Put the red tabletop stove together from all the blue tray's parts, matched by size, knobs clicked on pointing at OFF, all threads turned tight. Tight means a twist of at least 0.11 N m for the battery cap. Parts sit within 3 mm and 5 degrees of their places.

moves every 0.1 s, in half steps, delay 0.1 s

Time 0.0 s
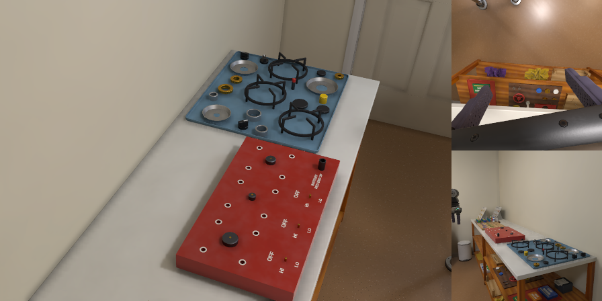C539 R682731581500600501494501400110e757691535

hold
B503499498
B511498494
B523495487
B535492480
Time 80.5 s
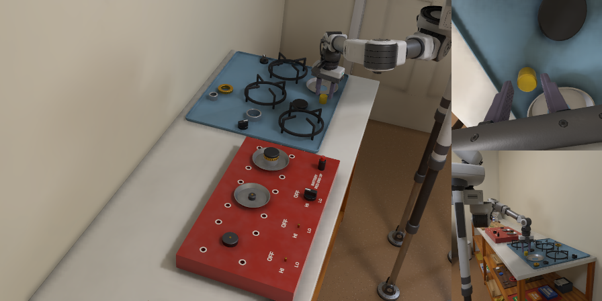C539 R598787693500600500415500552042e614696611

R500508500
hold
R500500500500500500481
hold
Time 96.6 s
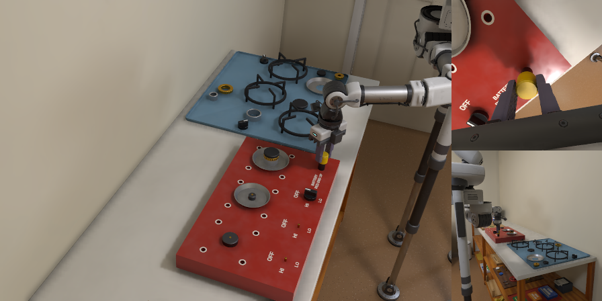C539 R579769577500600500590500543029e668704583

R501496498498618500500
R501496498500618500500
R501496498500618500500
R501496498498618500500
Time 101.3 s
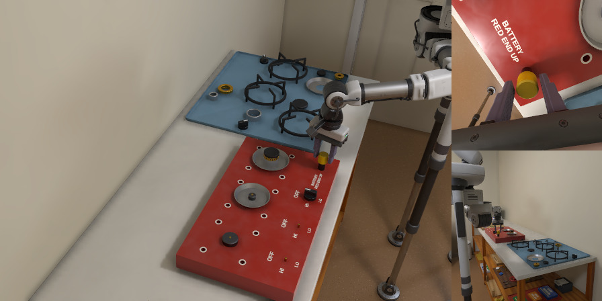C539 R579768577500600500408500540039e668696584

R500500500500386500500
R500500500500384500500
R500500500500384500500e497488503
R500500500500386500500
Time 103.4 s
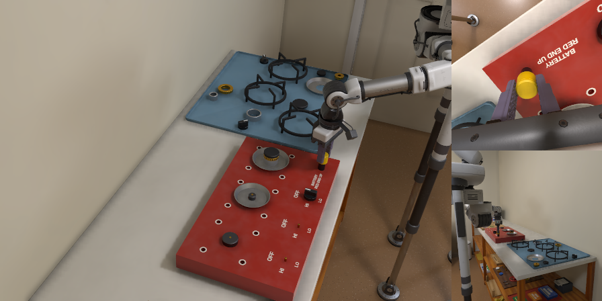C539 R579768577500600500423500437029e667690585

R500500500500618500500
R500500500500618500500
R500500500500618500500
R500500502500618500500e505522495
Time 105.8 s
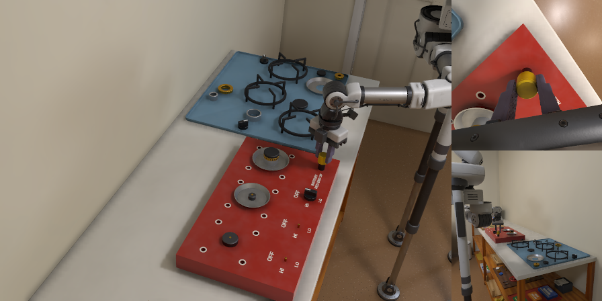C539 R579769577500600500550500414029e669706582

R500496498500560500500
hold
hold
hold
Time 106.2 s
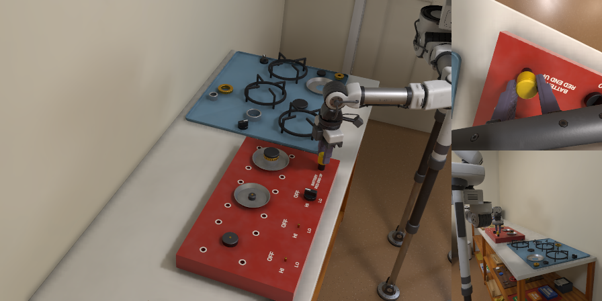C539 R579769577500600500526500403029e669706582

R500496498500500500510
hold
hold
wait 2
R500500500500498500500
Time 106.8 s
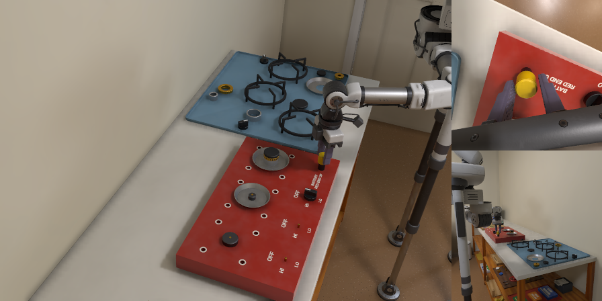C539 R579768577500600500526500403039e669706582

R500502500500492500500
R500502500500480500500
R500502502500456500500
R500502502500422500500e500500500
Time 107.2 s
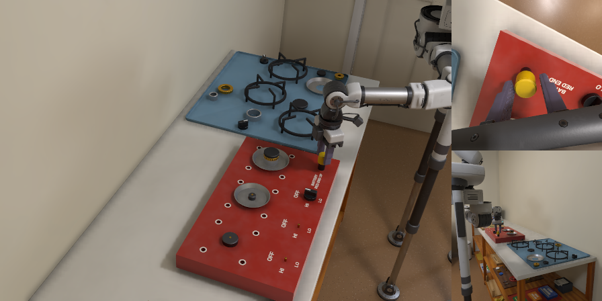C539 R579769577500600500534500406039e669706582

R500502500500394500500
R500500500500382500500
R500500500500380500500
R498500500500380500500
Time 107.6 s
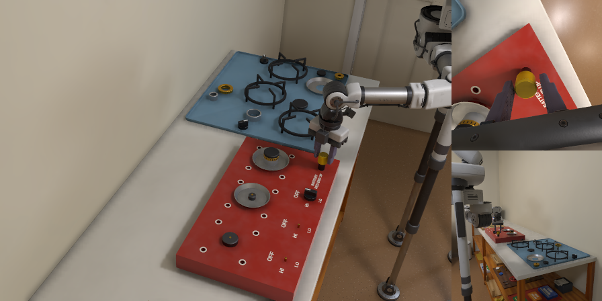C539 R579769577500600500588500452039e668705583

R500500500500380500500
R500498500500380500500e500498500
R500500500498380500500
R500500500498380500500
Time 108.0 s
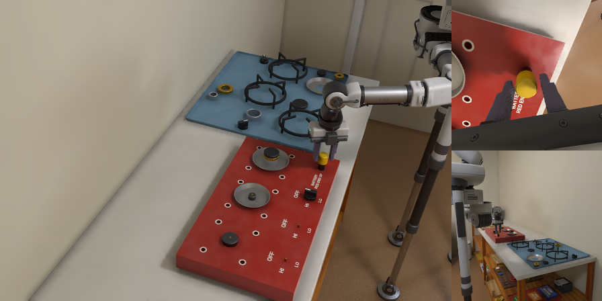C539 R579769577500600500595500532039e668704583

R500500500500382500500
R500500500500382502500
R500500500500398502500
R500500500500438500500
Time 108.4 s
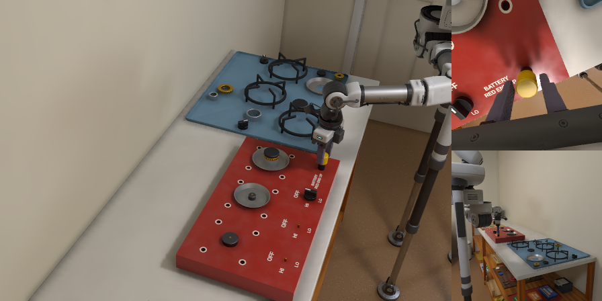C539 R579769577500600500542500591039e668702583

hold
hold
R500500500500502500484
hold
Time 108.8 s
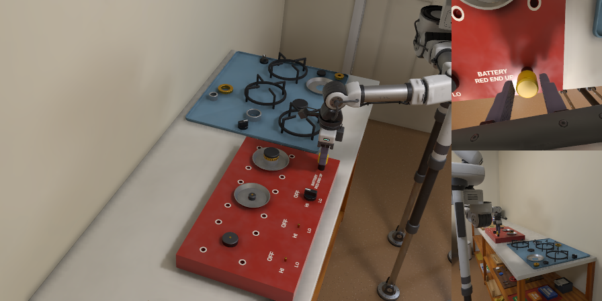C539 R579769577500600500526500597039e668701583

hold
hold
hold
hold
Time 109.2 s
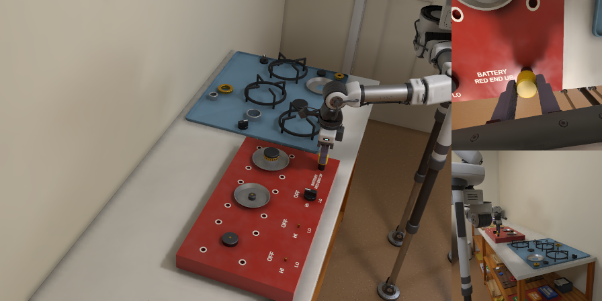C539 R579769577500600500526500596029e668702583

R500500500500514500500
R500500500500548500500
R500500500500580500500
R500500500500596500500
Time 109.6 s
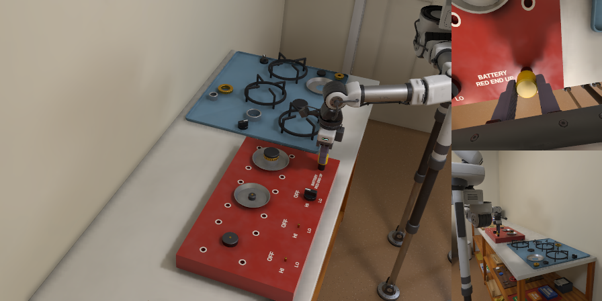C539 R579769577500600500545500589029e668702583

R500500500500600500500
R500500500500600500500
R500500500500600500500
R500500500500598500500
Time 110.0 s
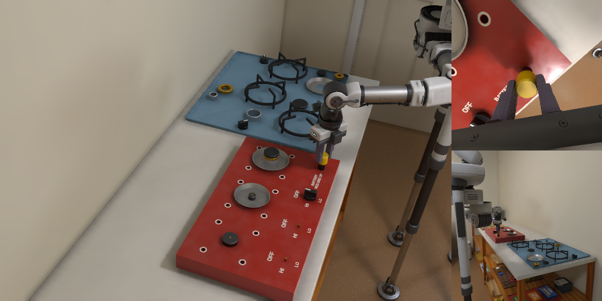C539 R579769577500600500591500540029e668704583

R500498500500598500500
R500498500500600500500
R502498500500594500500
R502498500500580500500
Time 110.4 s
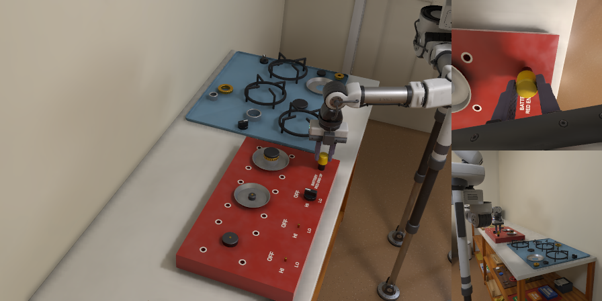C539 R579769577500600500596500474029e669705583

R502498500500560500500
R502498500500540500500
R502498500500526500500
R502498500500516500500
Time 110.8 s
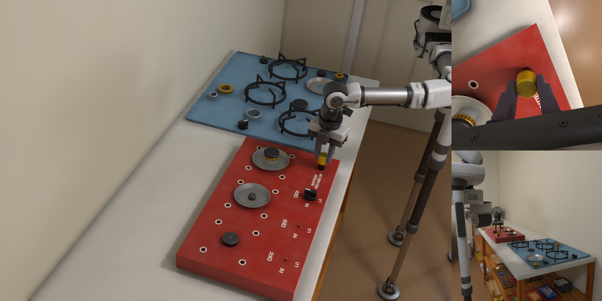C539 R579769577500600500580500440029e669706582

R502498500500510500500
hold
hold
R502498500500500500511
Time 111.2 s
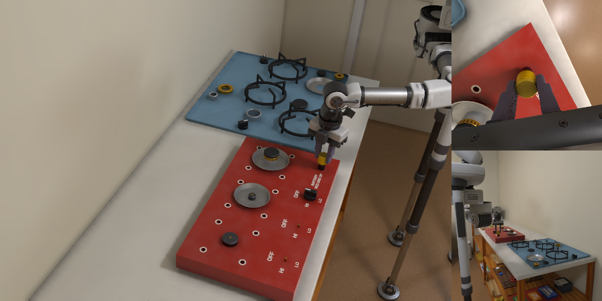C539 R579769577500600500576500435029e669706582

hold
hold
hold
hold
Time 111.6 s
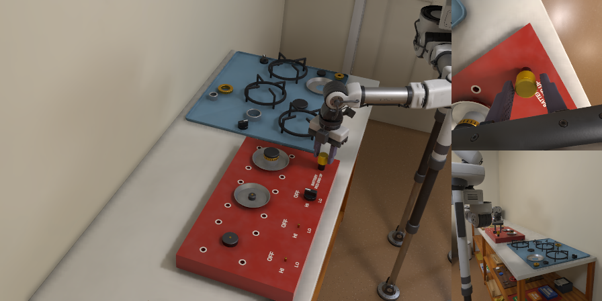C539 R579769577500600500576500435040e669706582

R498486500
R499466502
R500454516500502500500
R502456536500504500480
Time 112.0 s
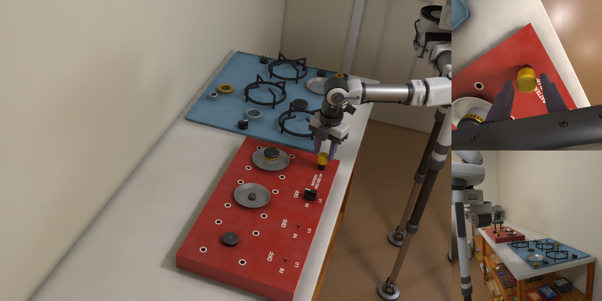C539 R579763578500600500576500435040e669703583

R502466567500506500500
R501476592500506498500
R499486611500508498500
R500494615500508500500
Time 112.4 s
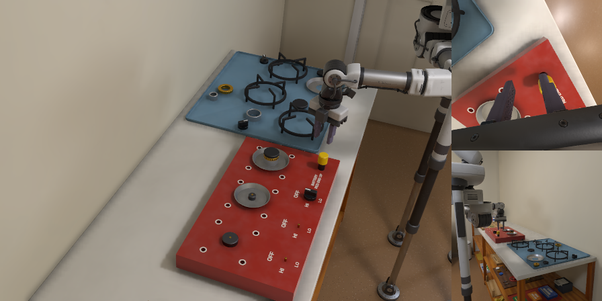C539 R579758594500600499573499432023e668699583

R501502617502508500500
R501506617502508500500
R499508617502508500500
R499510617500510500500
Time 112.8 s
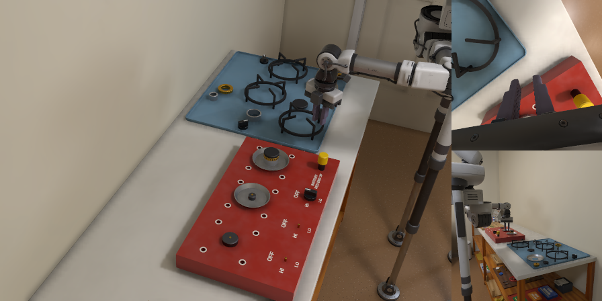C539 R578759618500600499569499428020e662698585

R501510617500510500500
R501512617502510500500e444506513
R500512615502510500500e435508519
R498510615502510500500
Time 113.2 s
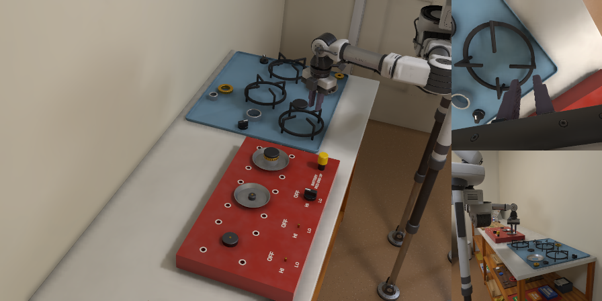C539 R578761641500600500564500423020e650698588

R501510617500510500500
R501510617500510500500
R500510615500510500500
R498510615502510500500
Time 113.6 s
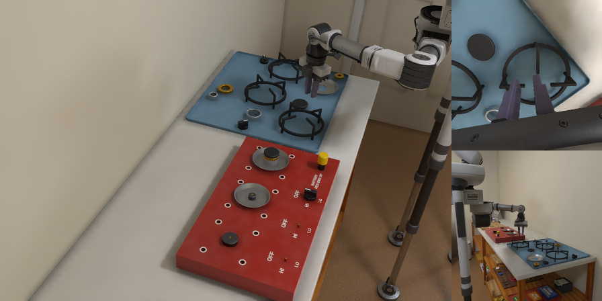C539 R578763665500600499559499419020e634697595

R501510617502510500500
R501512617502510501500
R499510617500510502500
R498510615500510500500
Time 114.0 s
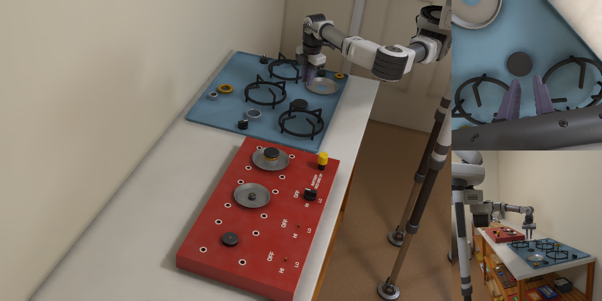C539 R578765688500600500553500415020e617698608

R501510617500508500500
R501510617502508500500
R501510617502510500500
R498510615500510500500
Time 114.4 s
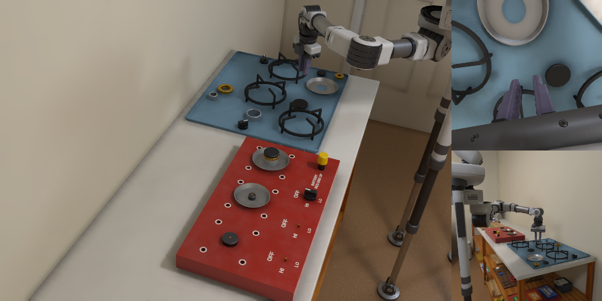C539 R577767712501600500547499412020e602699626

R501510617500508502500
R501510617500508502500
R499510611502508500500
R498510603502506500500
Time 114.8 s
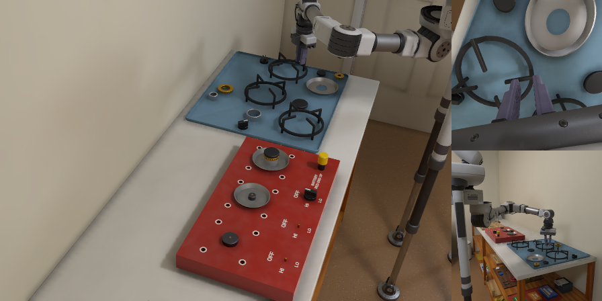C539 R577769735500600499542499409020e593701647

R499508582502504500500
R502504559500504502500
R501502531
R501500512
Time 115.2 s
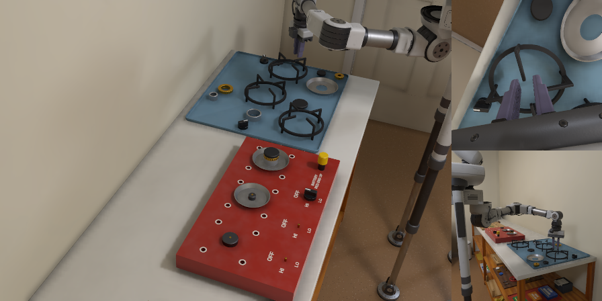C539 R577770748500600499540499408020e590702660

hold
hold
R500520500
R500538502
R500544502
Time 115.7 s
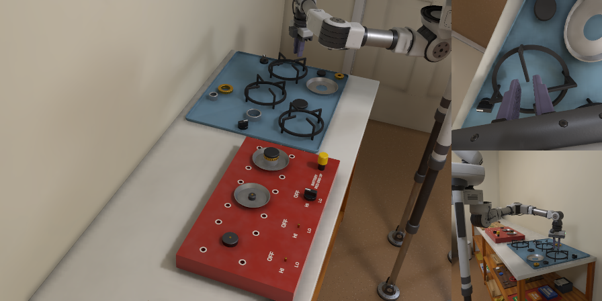C539 R577773748500600500540500408020e590704660

R500534500
R500520500
hold
hold
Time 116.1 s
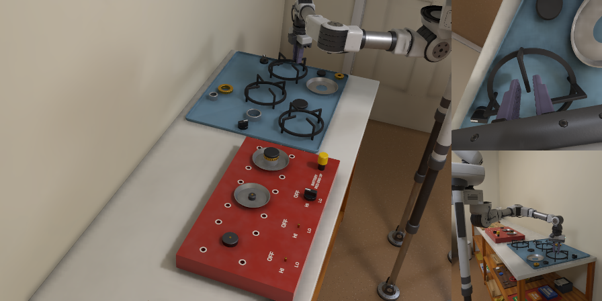C539 R577779748500600500540500408020e589706660

R500498500500500500480
hold
hold
hold
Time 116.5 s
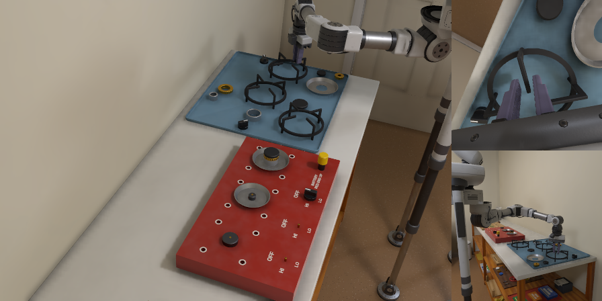C539 R577779748500600500540500408007e589706660

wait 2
R500498500
R500480500
R499460496
R495440481
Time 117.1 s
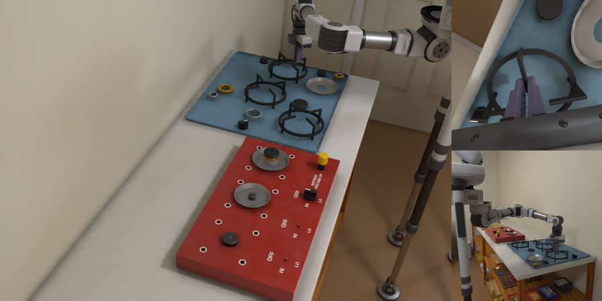C539 R577777748500600500540500408006e590704660

R492432459
R488436431e517474432
R483446411e523482414
R480460396e529486407
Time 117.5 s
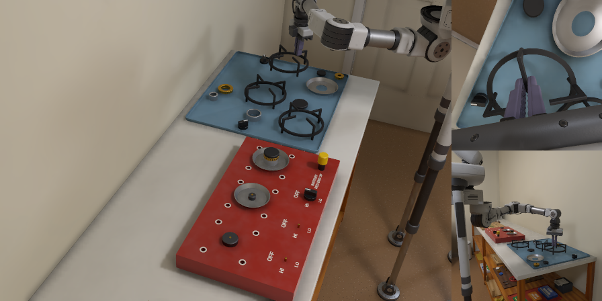C539 R575765738500600500540500408006e593699648

R478470390e537482405
R477478386
R480484388
R478486388
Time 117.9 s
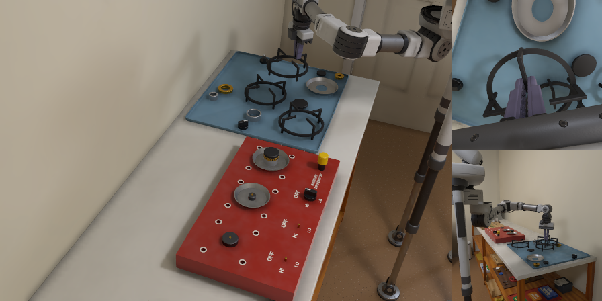C539 R571759716500600500540500408006e601697629

R477490386
R477490386
R479490386
R479488386
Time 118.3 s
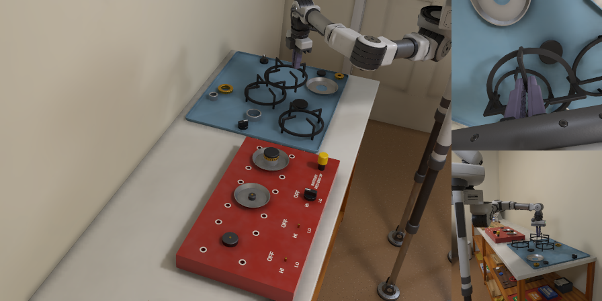C539 R567757694500600500540500408006e612697613

R477490386
R477490386
R477490386
R478488388
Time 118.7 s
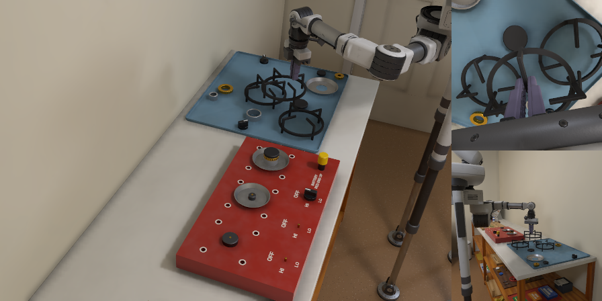C539 R563756671500600500540500408006e624698602

R478488388
R478490388
R477490386
R477490386
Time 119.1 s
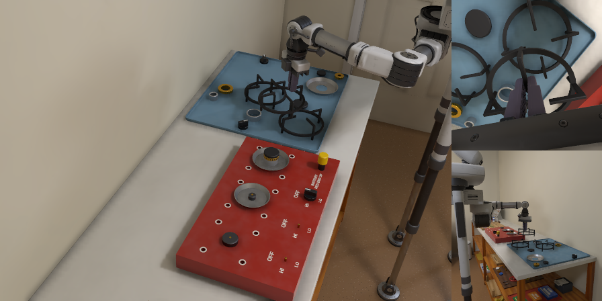C539 R559754648500600500540500408006e633699595

R479488386
R479490386
R478490388
R477494386
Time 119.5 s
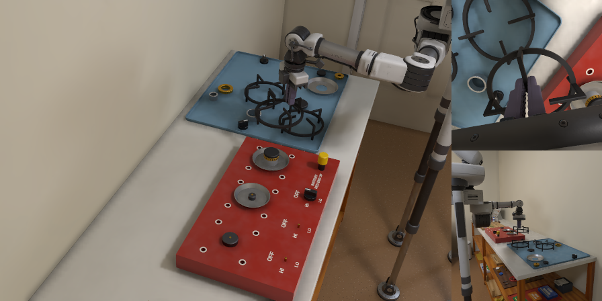C539 R555753625500600500540500408006e639700592

R478498388
R477504386
R478512390
R481524402
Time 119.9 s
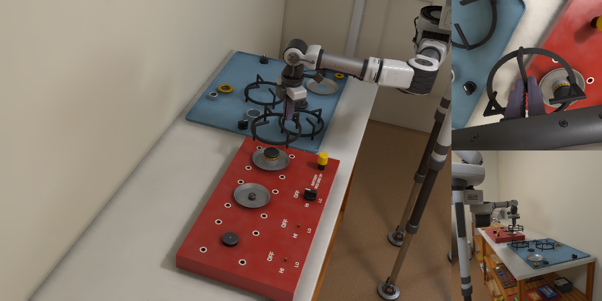C539 R551753602500600500540500408006e640701591

R483536420
R488540447
R494536475
R496520493
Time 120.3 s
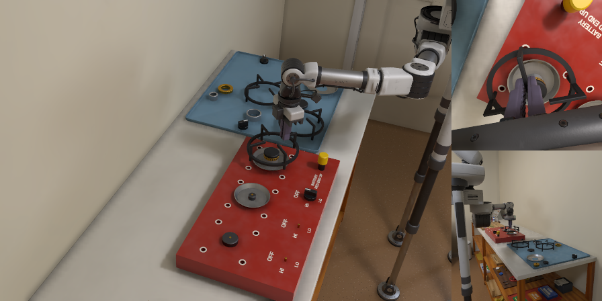C539 R549761588501600500540500408006e638706591

R498506500
hold
hold
hold
